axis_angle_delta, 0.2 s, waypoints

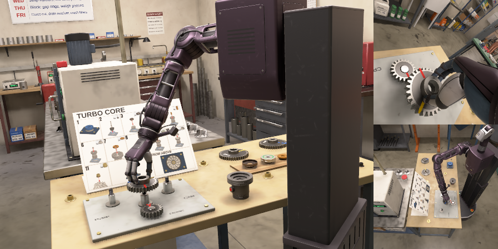R 406 84 98, -1 0 -100, 5 100 0, 36, tips 13 16 105, 20 64 105, 5 63 105, -8 36 47, -18 35 42. Base. Camera -336 753 475, 62 -75 -22, -78 -62 -8

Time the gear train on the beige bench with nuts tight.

position: 0.0 -0.2 -0.3; rotation: 0.14 0.60 -0.79 0.6; gripper: 2.1; thumb: 0.4 3.8 -1.6; index: -0.2 -2.2 -0.5; middle: 0.0 -1.9 -0.7; ring: 0.0 0.0 0.0; little: 0.0 0.0 0.0
base: 0.0 0.0 0.0
